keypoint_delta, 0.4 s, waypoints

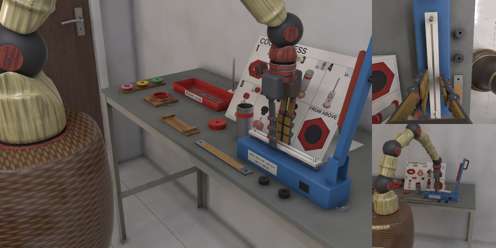R 225 471 958, 0 100 0, -84 0 -54, 23. Base. Camera 1385, -1 40 91, 100 3 0

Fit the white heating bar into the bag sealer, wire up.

R500508499491499496507499506 B500500500
